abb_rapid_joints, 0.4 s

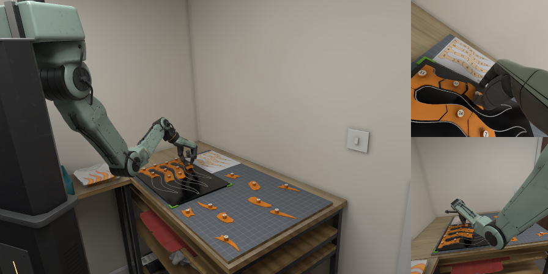R joints -5 27 79 -29 -80 48, 739 -27 56, 2 -2 -100, 72 -70 3, 2, tips 19 40 149, 22 69 150, 8 54 78, -13 50 71. Torso joints 695. Base. Camera -531 -688 628, 88 38 -29, 38 -92 -7
MoveAbsJ [-5.2,26.8,79.3,-29.0,-80.0,47.8], vmax, fine, tool0;
g_MoveTo 2.4;
Set_thumb [18.9,40.1,148.6];
Set_index [21.5,69.3,150.0];
Set_middle [8.0,53.9,78.0];
Set_ring [-13.2,49.6,70.5];
Set_torso [694.7];
Set_base [0.0,0.0,0.0];

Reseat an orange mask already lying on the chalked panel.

MoveAbsJ [-5.6,26.9,78.5,-29.8,-80.3,49.6], vmax, fine, tool0;
g_MoveTo 0.4;
Set_thumb [19.6,45.9,146.4];
Set_index [22.4,63.3,148.3];
Set_middle [8.0,53.9,77.8];
Set_ring [-14.2,50.4,69.7];
Set_base [0.1,0.0,0.0];
